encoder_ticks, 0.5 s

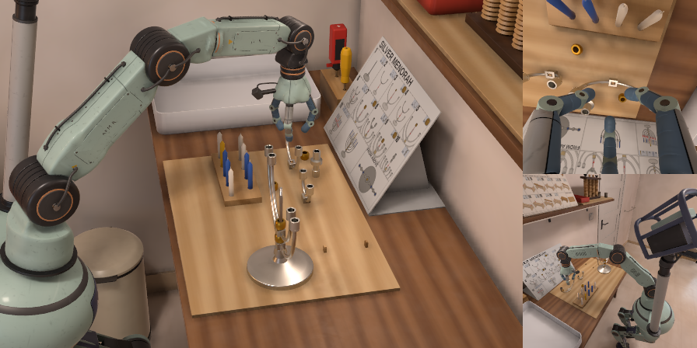R joints -19 33 59 -4 78 -45, 565 188 125, 0 -1 -100, 43 90 -1, 50, tips 0 -33 147, 29 17 147, -29 17 147. Torso joints 143. Base. Camera 27 -1601 1201, 21 81 -54, 97 -25 0
1832,2419,2718,2001,2933,1538,50,0,-33,147,29,17,147,-29,17,147,143,0,0,2048

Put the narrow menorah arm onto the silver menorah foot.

1832,2470,2792,2002,2806,1636,50,0,-34,147,29,17,147,-29,17,147,143,0,0,2048
